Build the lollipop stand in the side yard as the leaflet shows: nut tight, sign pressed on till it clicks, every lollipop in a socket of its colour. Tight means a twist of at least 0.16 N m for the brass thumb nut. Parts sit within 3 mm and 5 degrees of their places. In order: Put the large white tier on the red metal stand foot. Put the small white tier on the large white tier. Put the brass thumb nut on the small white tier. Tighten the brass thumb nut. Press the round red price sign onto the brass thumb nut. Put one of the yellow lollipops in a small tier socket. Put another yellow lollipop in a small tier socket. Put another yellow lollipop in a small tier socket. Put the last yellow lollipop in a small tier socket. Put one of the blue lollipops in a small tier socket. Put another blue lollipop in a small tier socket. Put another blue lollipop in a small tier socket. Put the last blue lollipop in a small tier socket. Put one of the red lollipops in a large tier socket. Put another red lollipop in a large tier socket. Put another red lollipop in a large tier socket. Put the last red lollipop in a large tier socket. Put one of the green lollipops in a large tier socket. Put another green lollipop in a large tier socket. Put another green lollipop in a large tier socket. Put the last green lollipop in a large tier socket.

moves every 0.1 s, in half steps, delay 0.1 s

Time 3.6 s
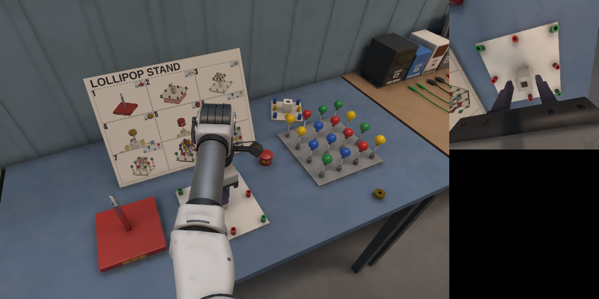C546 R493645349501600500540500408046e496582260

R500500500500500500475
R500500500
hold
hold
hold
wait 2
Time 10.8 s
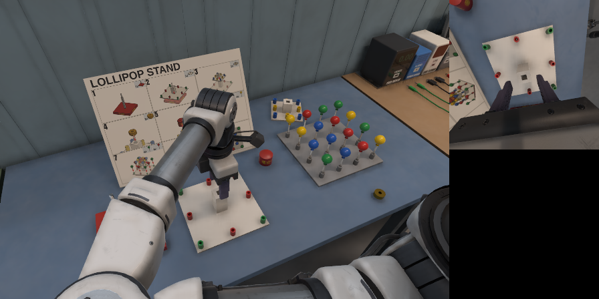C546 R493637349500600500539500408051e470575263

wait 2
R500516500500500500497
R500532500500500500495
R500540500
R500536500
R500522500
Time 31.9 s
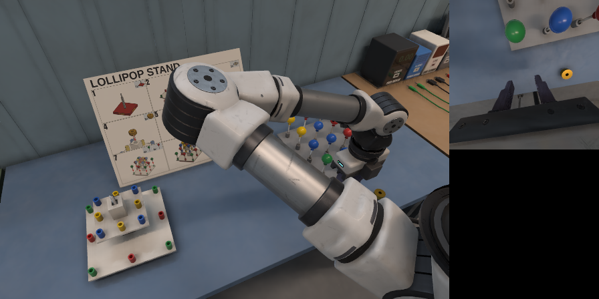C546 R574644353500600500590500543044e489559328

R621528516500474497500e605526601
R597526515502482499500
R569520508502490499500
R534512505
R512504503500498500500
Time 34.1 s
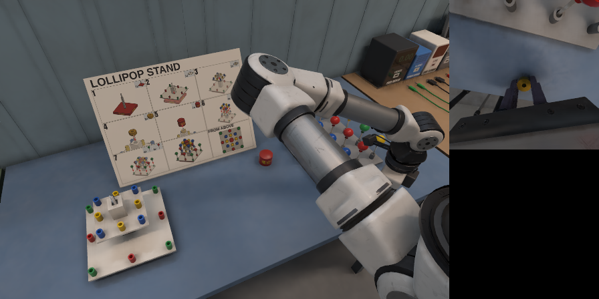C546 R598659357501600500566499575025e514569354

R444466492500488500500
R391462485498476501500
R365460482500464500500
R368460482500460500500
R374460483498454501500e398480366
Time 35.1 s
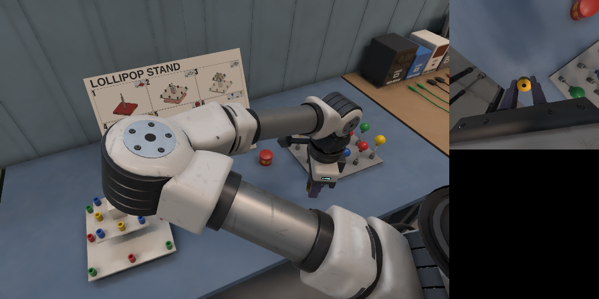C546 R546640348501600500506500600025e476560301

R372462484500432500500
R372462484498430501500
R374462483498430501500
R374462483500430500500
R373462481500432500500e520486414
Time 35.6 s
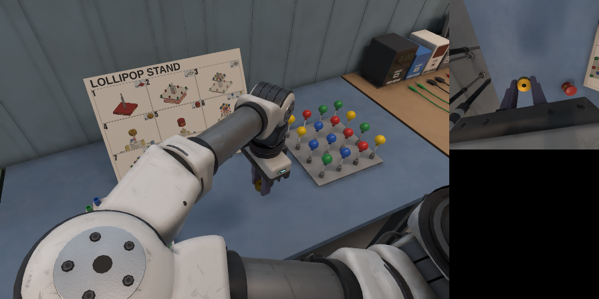C546 R514630343501600501448500585025e475554267

R373464481500432500500e521488431
R374464483498434501500e507514447
R374466483498436501500e503524460
R374468483498440501500e504512469
R373468481500444503500e508494481
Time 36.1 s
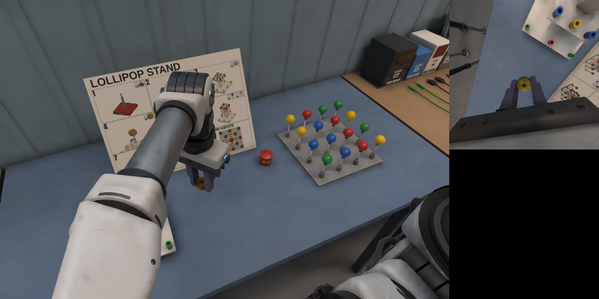C546 R482621338502600501409501542025e478555250

R372470484500448503500
R371474482501452502500
R374478483500460500500
R381484482498468501500
R408498487500478503500
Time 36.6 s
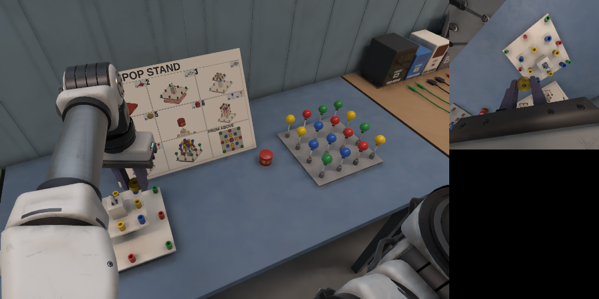C546 R450614333502600501400502501025e479554248

R438512494500488503500
R469512499
hold
hold
R501500502500500500500
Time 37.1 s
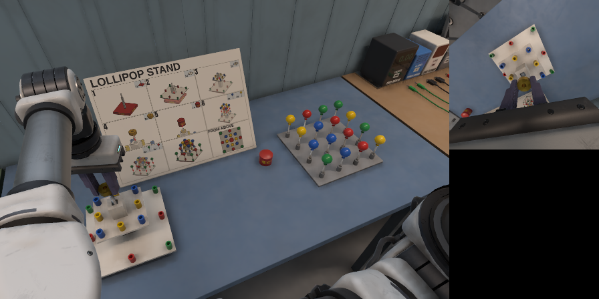C546 R438615331501600501400501493025e477556251

R501502502
R504508502
R506512501
R504514502
R501514502500502500500
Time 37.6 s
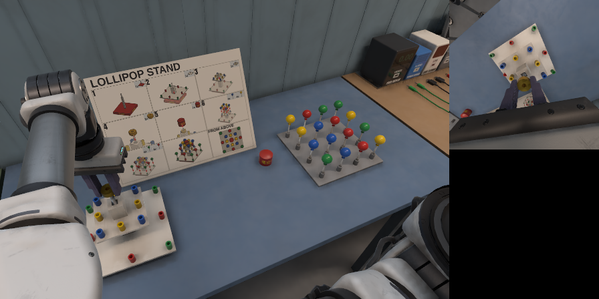C546 R439617332501600501400501493025e477556251

R500514500500510500500
R500512500500518500500
R500512500500524500500
R500512500500526500500
R500512500500526500500
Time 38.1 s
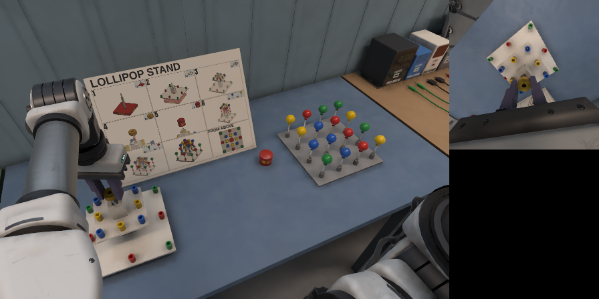C546 R439620332501600501400501504025e477558251

R500510500500522500500
R502508499500514500500
R502508499
R500508500
R500508500e497512500
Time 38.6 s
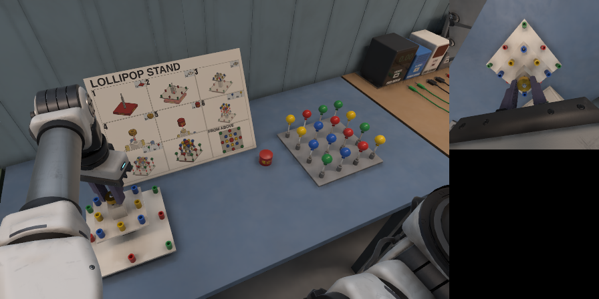C546 R439623332501600501402500519025e476560250

R500506500
hold
hold
R500502500500544500500
R500502500500588500500
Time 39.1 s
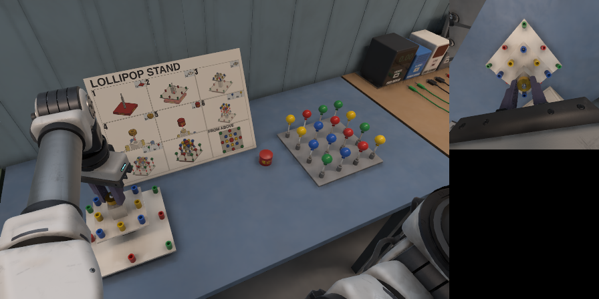C546 R439623332501600501402500519025e476562250

R501502502500612500500
R501502502500614500500
R501502502500614500500
R501502502500614500500
R501502502500614500500
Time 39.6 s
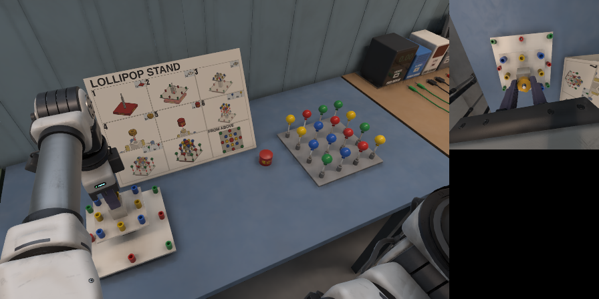C546 R439623332501600501461499592025e475566250

R503502500500614500500
R503502500500612500500e494524502
R503502500500612500500
R503502500500614500500
R503502500500614500500
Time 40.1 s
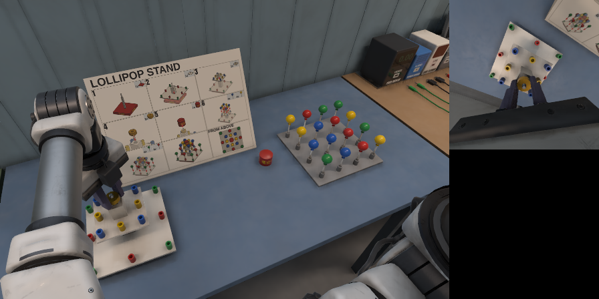C546 R439623332501600501556499583025e474571250

R503502500500614500500
R503502500500614500500
R503502500500614500500
R503502500500614500500
R503502500500614500500
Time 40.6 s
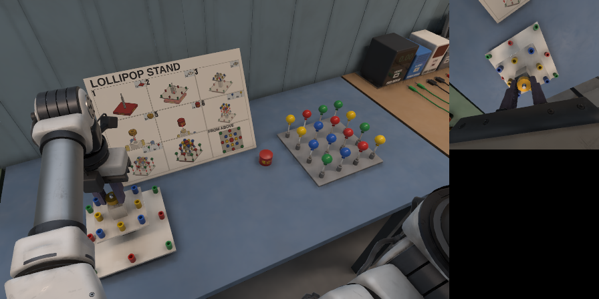C546 R439623332501600500600499508025e473574250

R503502500500614500500
R503502500500614500500
R503502500500614500500
R503502500502612499500e499518498
R503502500502612499500
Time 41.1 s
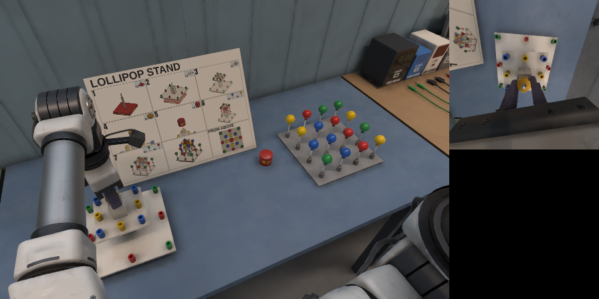C546 R439623332501600500553500415025e473576250

R503502500500614500500
R503502500500614500500
R503502500502614499500
R503502500502614499500
R503502500500614500500
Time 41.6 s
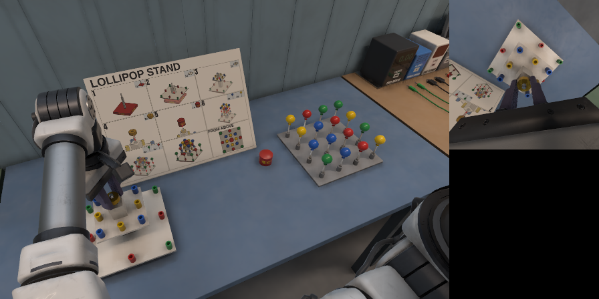C546 R439624332500600501468501405025e472579250

R503502500500606500500
R503502500502570499500
hold
hold
hold
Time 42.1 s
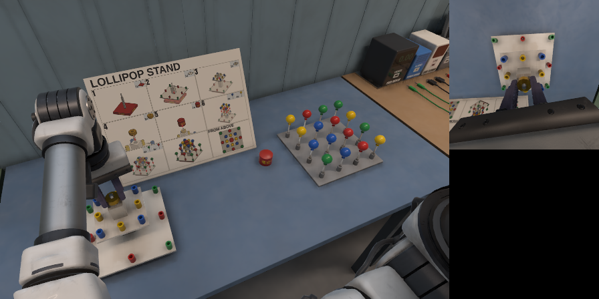C546 R439624332500600501414501449025e472580250

R503504500500500500515
R503504500500500500511
hold
hold
R499498498500476500500
R499498498500434500500
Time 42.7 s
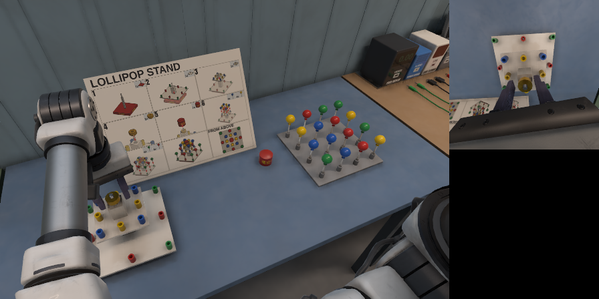C546 R439624332500600501414501448037e472580250

R498498501500400500500e500500500
R500500500502388499500
R500500500502388499500
R499500498499388498500
R500500500499388498500
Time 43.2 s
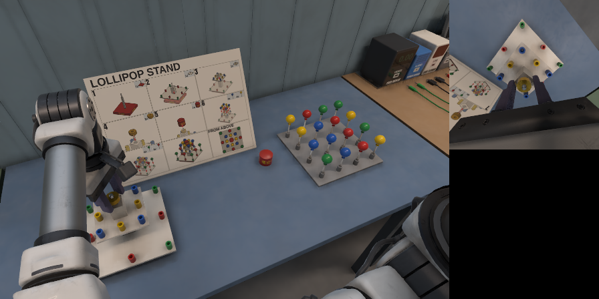C546 R439624332500600501485501401036e472580250

R501500502500388500500
R500500500500388500500
R500498500500388500500
R499500498500388500500
R500500500500388500500
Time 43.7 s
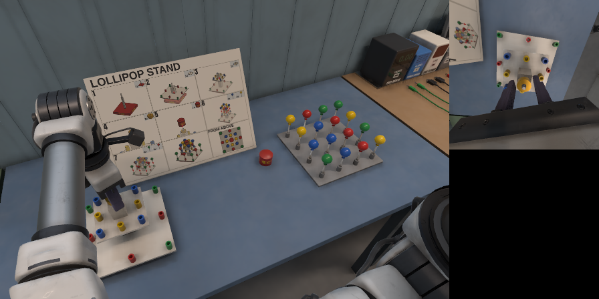C546 R439624332501600501574500433036e473577250

R500500500500388500500
R500500500500388500500
R500500500500388500500
R500500500500388500500
R498498501500388500500e502494499
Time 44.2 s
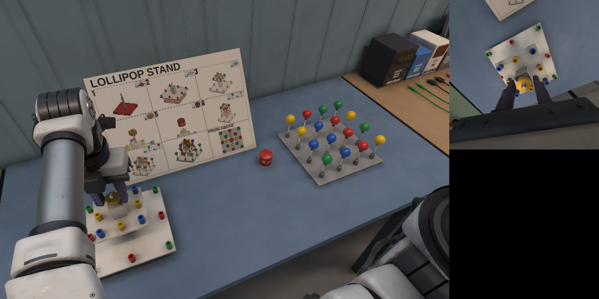C546 R439624332501600500597499524036e473574250

R498498501500388500500
R500500500500388500500
R500500500500388500500
R499500498500388500500
R500500500500388500500
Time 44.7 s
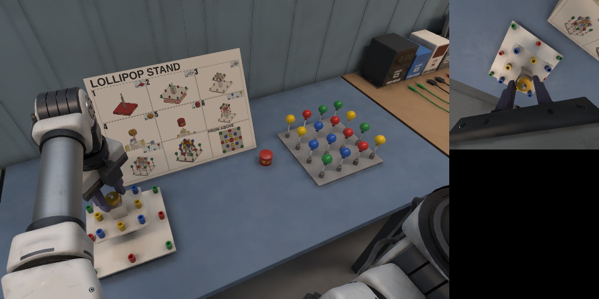C546 R439624332501600501533499594036e474571250

R500500500500388500500
R500500500500388500500
R499498498500386500500
R499498498500386500500
R500500500500388500500
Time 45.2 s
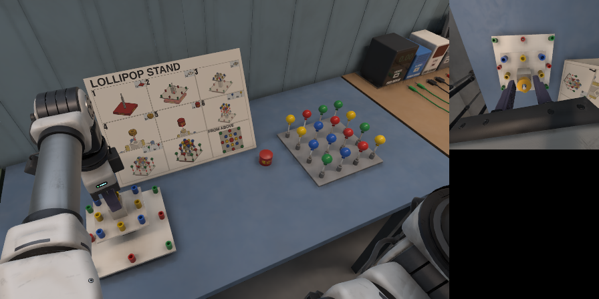C546 R439624332501600501439500579036e475566250

R500500500500388500500e503488500
R500500500500412500500
R500500500502454499500
hold
R500500500500498500500
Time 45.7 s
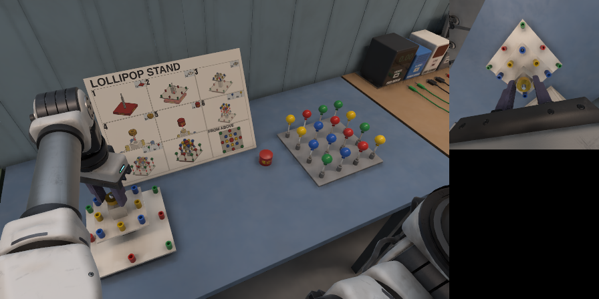C546 R439624332501600501403501522036e475563250

R500498500500500500480
hold
R500500500
hold
hold
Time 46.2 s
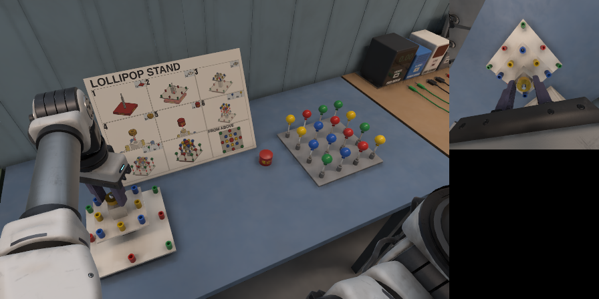C546 R439623332501600501402501522036e475563250

hold
hold
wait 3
R500500500500544500500
R500502500500588500500
R500502500501610502500
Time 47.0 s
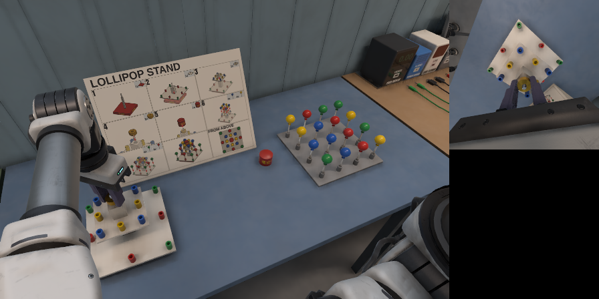C546 R439624332501600501408501540025e475564250

R500502500501612502500
R500502500500612500500
R500502500501612502500
R500502500501612502500
R501502502500612500500
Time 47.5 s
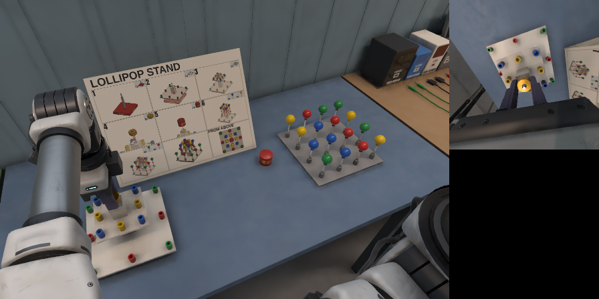C546 R439624332501600501482499598025e474568250

R501502502500612500500
R501502502501614502500
R503502500501614502500
R503502500500612500500e498522497
R503502500500612500500
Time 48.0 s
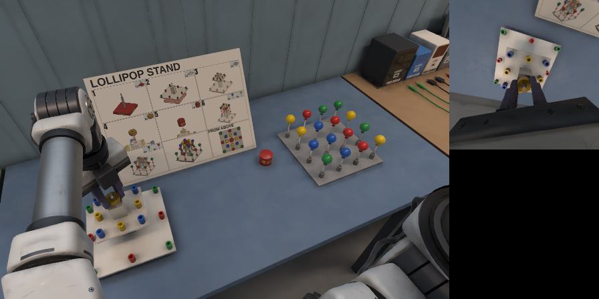C546 R439624332501600501573499569025e473571250

R503502500500612500500
R503502500500612500500
R503502500500612500500
R503502500500612500500
R503502500500614500500
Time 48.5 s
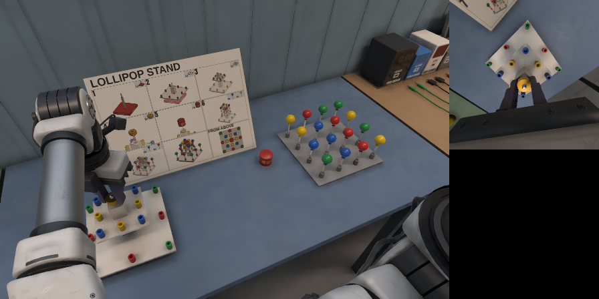C546 R439624332501600501599499488025e473575250

R503502500500614500500
R502502499500612500500
R502504499500612500500
R502504499500612500500
R502504499500612500500e499518498
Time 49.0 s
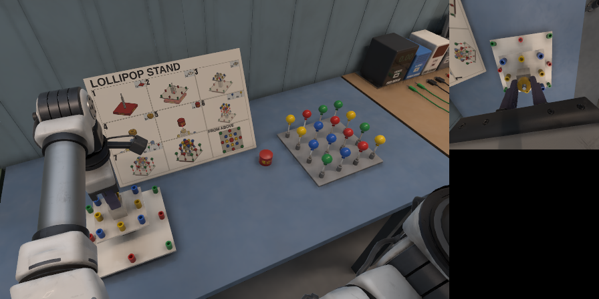C546 R439624332501600501535500406025e473577250

R502504499500612500500
R502504499500612500500
R502504499500614500500
R502504499500614500500
R502504499500606500500
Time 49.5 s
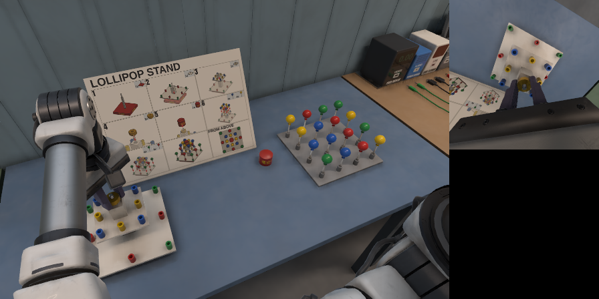C546 R439624331500600501441501419025e472580250

R502504499502568499500
R502504499502528499500
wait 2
R503504500500498500514
R503504500500498500511
hold
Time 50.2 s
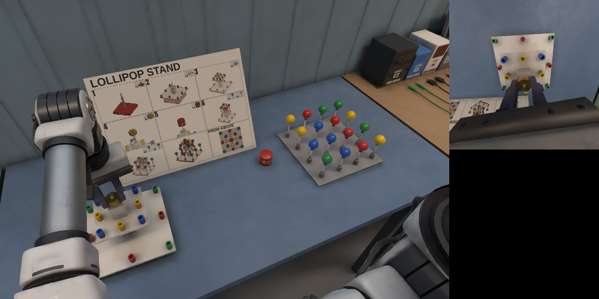C546 R439624331500600501414501449025e472581250

hold
hold
hold
R499498498500492500500
R500498500500456500500
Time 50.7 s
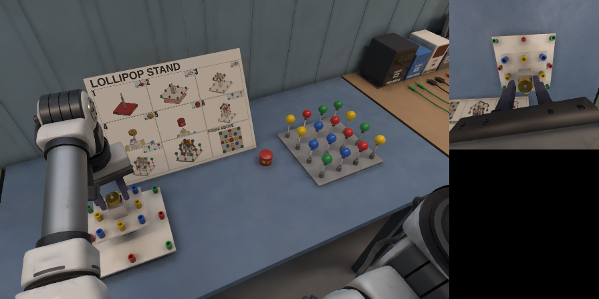C546 R440624331501600501414501449036e472581250

R500500500500416500500
R498500501500394500500
R498500501500390500500e500502500
R500500500502390499500
R500502500502388499500
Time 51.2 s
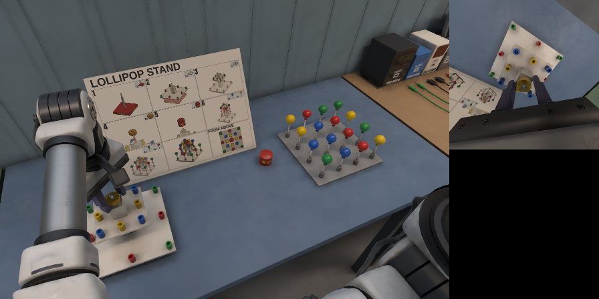C546 R439624331500600501456501410036e472580250

R499500498500388500500
R500500500499388498500
R500500500499388498500
R500500500500388500500
R500500500500388500500
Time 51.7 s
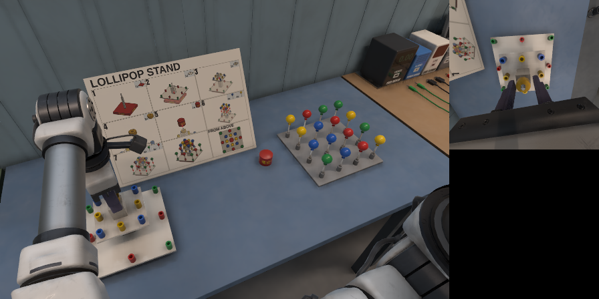C546 R439624331501600501559500419036e473578250

R500500500500390500500
R498500501500390500500
R500500500500388500500
R500500500500388500500
R500498500500388500500
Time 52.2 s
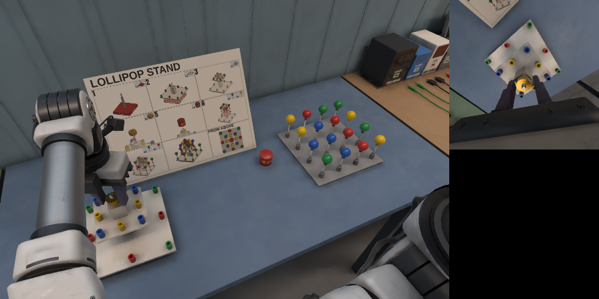C546 R439624332501600501600499503036e473575250

R500498500500388500500
R500500500500388500500
R500500500500388500500
R498500501500390500500
R500500500500390500500
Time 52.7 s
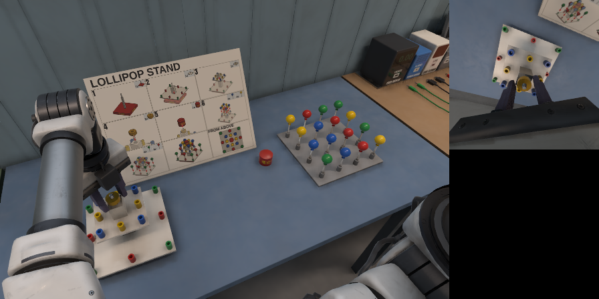C546 R439624331501600501561499580036e474572249

R500500500500388500500
R500500500500388500500e503490498
R500500500500388500500
R498500501500388500500
R498498501500388500500
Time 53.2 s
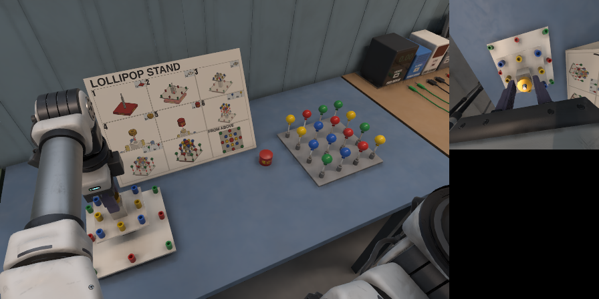C546 R439624332501600501468499595036e474568249

R499500498500390500500
R500500500500396500500
R500500500500432500500
R500500500500472500500
hold
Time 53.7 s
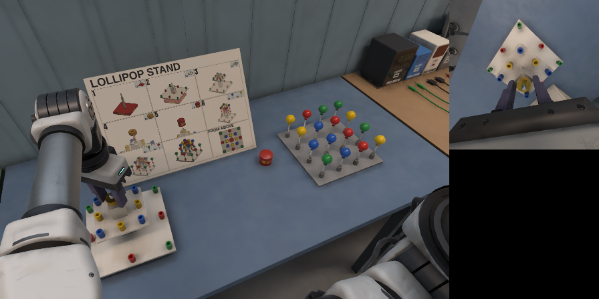C546 R439624332501600501405500530036e475563250

R500500500500500500480
hold
hold
hold
hold
hold
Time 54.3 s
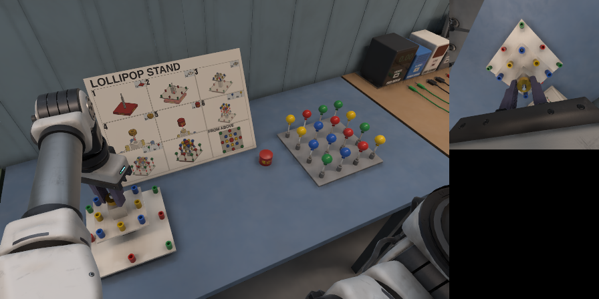C546 R439624332501600501403501525026e475563250

hold
hold
R500502500500544500500
R502502499500588500500
R502504499500610500500
R502504499500610500500e495528496
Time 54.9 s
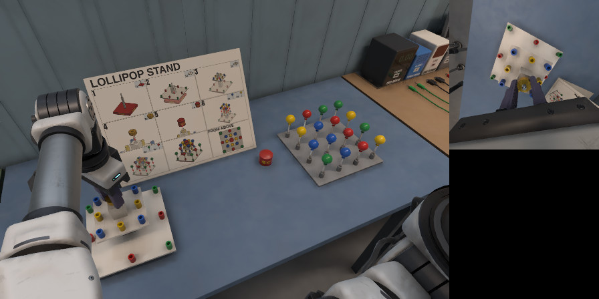C546 R439624332501600501420500560025e475565250

R502504499500612500500
R502504499500612500500
R502504499500612500500
R503504500500612500500
R503504500500612500500
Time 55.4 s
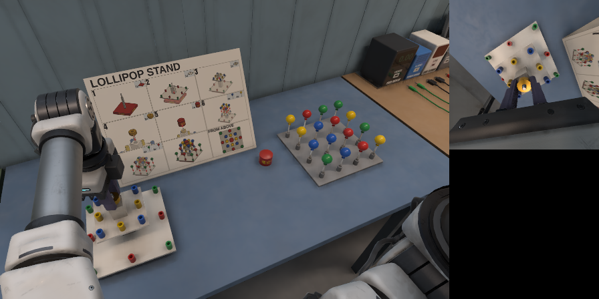C546 R439624332501600501495499600025e474570250

R503504500500612500500
R503504500500612500500
R503504500500612500500
R503504500500612500500
R503504500500612500500e497520500
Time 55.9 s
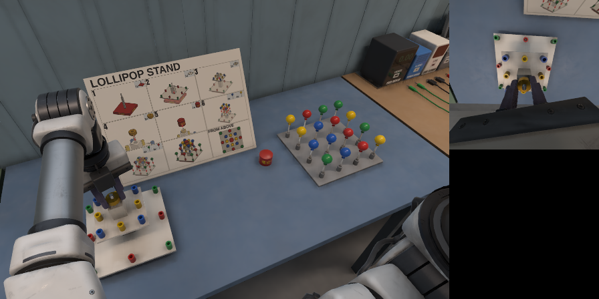C546 R439624332501600501585499552025e473573250

R504504499500612500500
R504504499500612500500
R504504499500612500500
R504504499500612500500
R504504499500612500500
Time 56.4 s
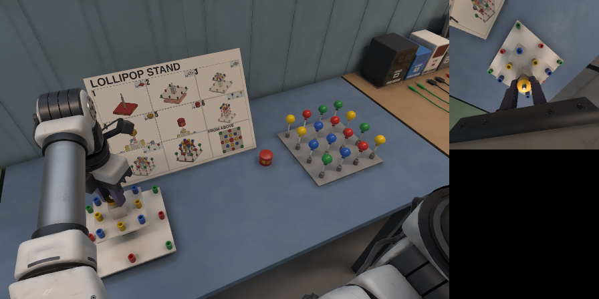C546 R439624332501600500591500458025e473576250

R504504499500612500500
R504504499500612500500
R503504498500612500500
R503504498500612500500
R503504498500612500500e499518498
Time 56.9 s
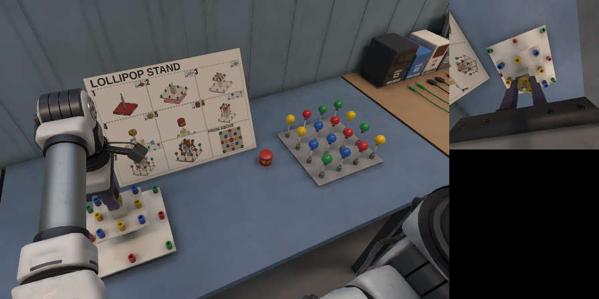C546 R439624332500600501515501401025e473578250

R503504498500612500500
R503506498500612500500
R502506499500612500500
R502506499500606500500
R502506499499570498500
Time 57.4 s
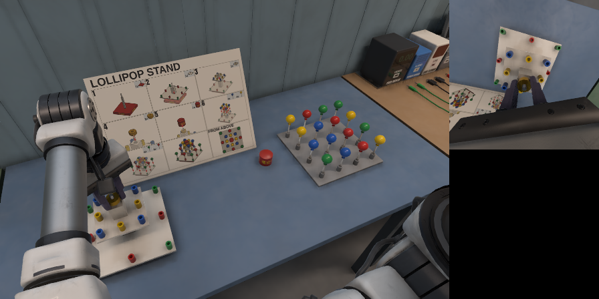C546 R439624332500600501433501425025e472581250

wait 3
R504504499499500498515
R504504499499500498511
hold
hold
R502504499
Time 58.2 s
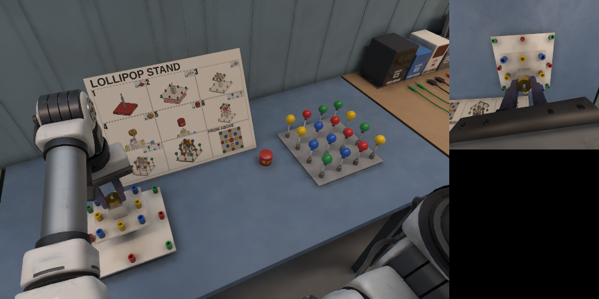C546 R439624331501600501414501450030e472581250

hold
R498500501500476500500
R498500501500434500500
R500500500500402500500
R499500498500390500500
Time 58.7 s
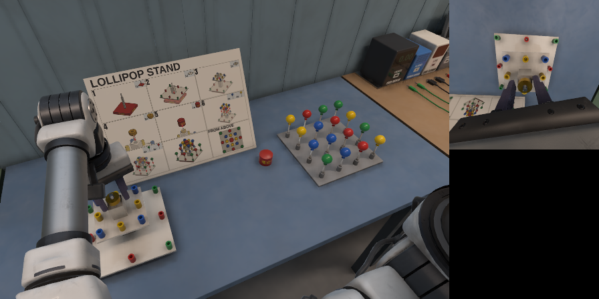C546 R440625332501600501420501440036e472581250

R500498500500388500500
R500500500500388500500e500500500
R500500500500388500500
R500500500500388500500
R500500500500388500500
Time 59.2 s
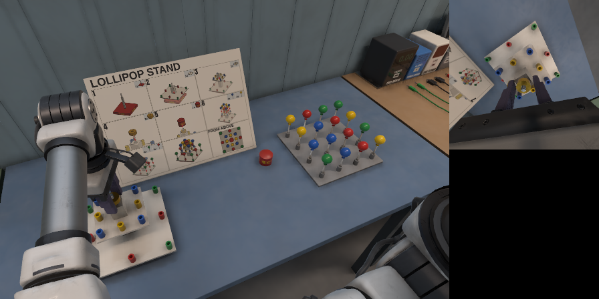C546 R439625331501600501513501401036e473580250

R500500500500388500500
R500500500500388500500
R498498501500390500500
R500500500502390499500
R500500500502388499500
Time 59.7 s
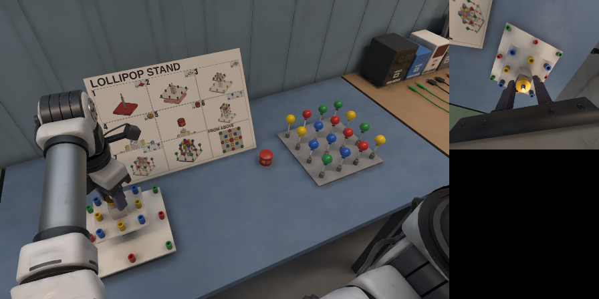C546 R439625331501600500585500447036e473577250

R500500500500388500500
R500498500500388500500
R500500500500388500500
R500500500500388500500e500494503
R498500501500390500500
